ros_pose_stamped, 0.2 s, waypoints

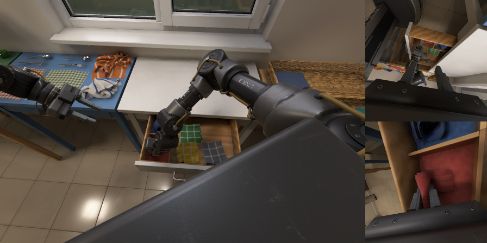R 434 -17 712, 36 31 -88, -37 -81 -44, 16. L 541 123 958, -34 -62 -71, 87 -49 0, 46. Base. Head -26 57. Camera 113 -30 1404, 49 -24 -84, -44 -90 0
right_pose: {position: {x: 0.4336, y: -0.0169, z: 0.7120}, orientation: {x: -0.942, y: 0.228, z: -0.140, w: 0.201}}
right_gripper: {position: 0.0155}
left_pose: {position: {x: 0.5411, y: 0.1233, z: 0.9584}, orientation: {x: 0.798, y: 0.466, z: -0.329, w: 0.194}}
left_gripper: {position: 0.0463}
base: {forward: 0.0000, left: 0.0000, turn_left: 0.000}
head: {pan: -0.451, tilt: 0.999}

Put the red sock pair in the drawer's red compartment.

right_pose: {position: {x: 0.4335, y: -0.0164, z: 0.7100}, orientation: {x: -0.940, y: 0.226, z: -0.144, w: 0.209}}
right_gripper: {position: 0.0137}
left_pose: {position: {x: 0.5411, y: 0.1231, z: 0.9586}, orientation: {x: 0.798, y: 0.466, z: -0.329, w: 0.194}}
